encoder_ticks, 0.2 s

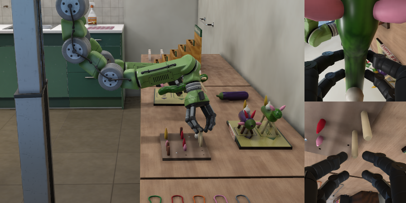R joints 9 2 36 66 117 110 115, 557 -384 89, 14 -48 -87, 95 30 -1, 23, tips 18 -19 147, 18 19 147, -18 19 147, -18 -19 146. L joints 3 3 27 56 116 -100 -85, 551 -24 166, 17 -98 -9, 35 14 -93, 28, tips 19 22 146, 18 -22 146, -18 -22 146, -18 22 146. Torso joints 778. Base. Camera 142 -1916 646, 14 95 -27, 99 -14 0
2145,2075,2455,2802,3385,3304,3353,23,18,-19,147,18,19,147,-18,19,147,-18,-19,146,2087,2085,2351,2682,3372,910,1086,28,19,22,146,18,-22,146,-18,-22,146,-18,22,146,778,0,0,2048

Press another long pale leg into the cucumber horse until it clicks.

2148,2077,2430,2801,3409,3262,3381,22,19,-19,146,18,20,146,-18,18,147,-18,-19,146,2087,2102,2336,2634,3481,907,1189,14,19,0,136,18,10,131,-18,9,132,-18,-10,131,779,0,0,2048
